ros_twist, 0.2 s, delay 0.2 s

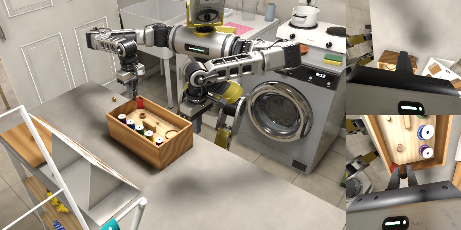R 360 -165 170, 0 -1 -100, 98 -21 0, 19. L 473 197 202, 0 0 -100, 98 -20 0, 0. Base. Camera 1171 576 852, -67 -45 -59, -53 85 -5

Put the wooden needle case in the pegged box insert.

right_twist: {linear: {x: 0.003, y: 0.028, z: -0.072}, angular: {x: 0.00, y: 0.00, z: 0.00}}
right_gripper: {position: 0.013}
left_twist: {linear: {x: 0.000, y: 0.000, z: 0.000}, angular: {x: 0.00, y: 0.00, z: 0.00}}
left_gripper: {position: 0.000}
cmd_vel: {linear: {x: 0.000, y: 0.000}, angular: {z: 0.00}}
